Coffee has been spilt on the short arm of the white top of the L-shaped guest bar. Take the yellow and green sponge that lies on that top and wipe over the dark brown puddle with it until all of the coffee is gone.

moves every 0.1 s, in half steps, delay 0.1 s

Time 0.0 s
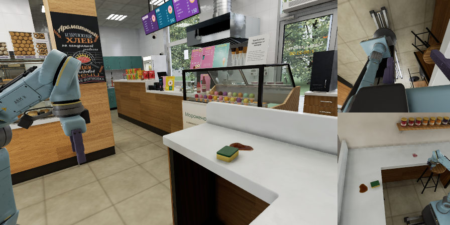C513 R435546362500600501558501419072e365535373

hold
R500498500
R500492500e500492500
R500484500e500482500
R500474500e498472499
R500466500e500466500
R500460500e502462501
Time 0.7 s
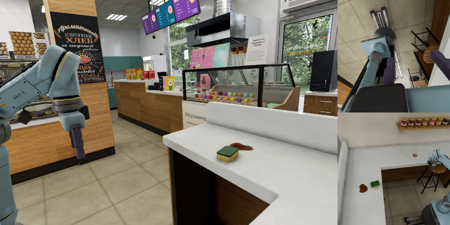C513 R435543362500600501558501419072e365531373

R500454500e504460499
R501448498e506460500
R500454500e504460501
R501460503e500460500
R500462500e498460499
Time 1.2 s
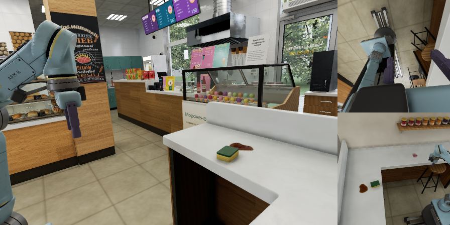C513 R435530362500600501558501419072e366521373

R501460498e500460500
R500458500e500460500
R500460500e500458500
R500460500e500458500
R500458500e498458499
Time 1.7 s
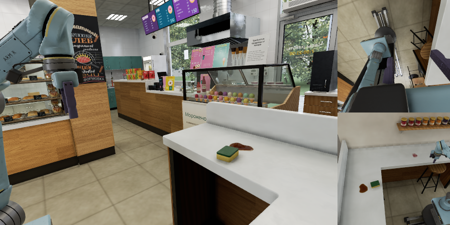C513 R435519362500600501558501419072e366510373

R500456500e500458500
R500460500e500458500
R500458500e500458500
R498458499e498458499
R500458500e500458500
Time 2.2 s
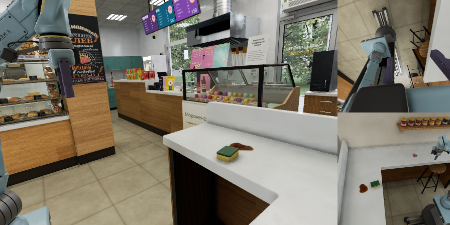C513 R435508362500600501558501419072e366498373

R500458500e502460501
R500460500e502460501
R499462502e498460499
R500460500e498458499
R501460498e500458500
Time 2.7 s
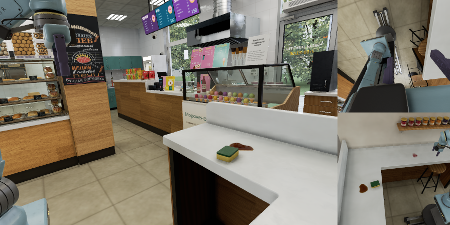C513 R435497362500600501558501419072e366487373

R500458500e502458501
R500460500e500458500
R500458500e500458500
R500458500e500458500
R500460500e500458500
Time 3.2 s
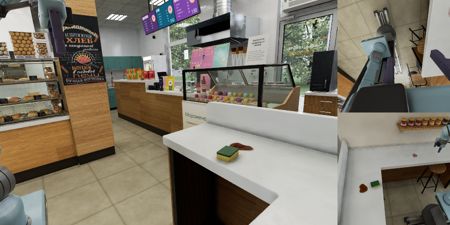C513 R435485362500600501558501419072e366476373

R500460500e500458500
R500462500e497458501
R500470500e494458500
R500480500e494468500
R500488500e498484499
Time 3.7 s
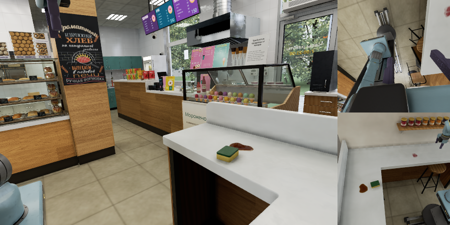C513 R435475362500600501558501419072e365464373

hold
hold
hold
B504500500
B513500500
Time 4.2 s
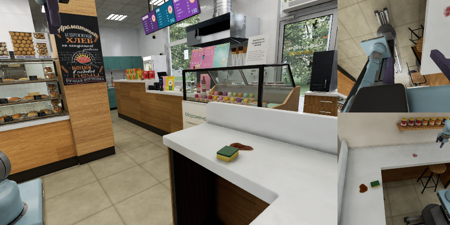C513 R435474362500600501558501419072e365462373

B526500500
B537501500
B547501500
B555500499
B560501499
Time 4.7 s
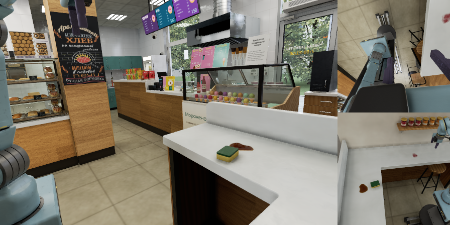C513 R447474371500600501558501419072e377462382

B562501500
B562501500
B560501500
B556501499
B548501500
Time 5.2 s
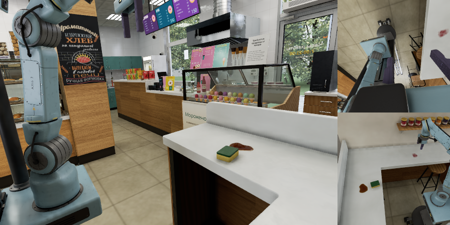C513 R474474391500600501558501419072e404462401

B540500500
B524500500
hold
hold
hold
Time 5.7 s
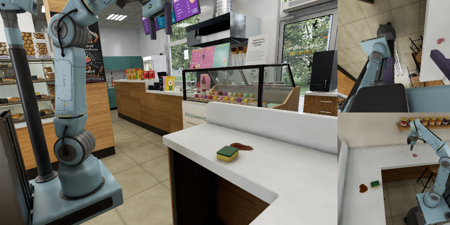C513 R489474402500600501558501419072e418462412

hold
hold
hold
hold
R512520508503498497500
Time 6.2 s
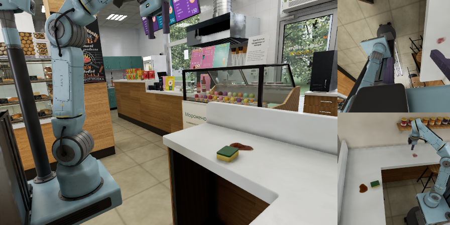C513 R488474401500600501558501419072e417462411

R524542517504496495500
R535562527504494493500
R542576531505494491500
R545584535507496492500
R549588536506496494500
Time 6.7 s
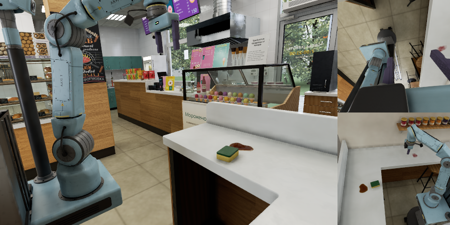C513 R495486406504600505561501421072e416462412

R551590536504494493500
R550592538505494491500
R549592536507496492500
R549590536507496492500
R551590536505496491500
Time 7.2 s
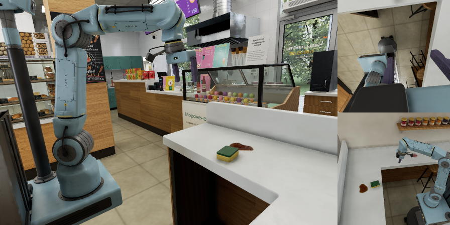C513 R508511416510599511565502424072e422463413

R548590538505494491500
R548592538504494493500
R549592536504494493500
R549592536505496491500
R549592536507496492500
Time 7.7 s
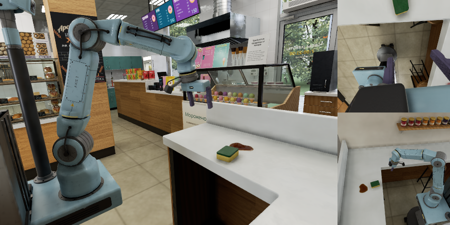C513 R521536426515598516569501427072e434466415

R548592538506494494500
R548592538504494493500
R546592537505494491500
R546590537505496491500
R544582532504498495500
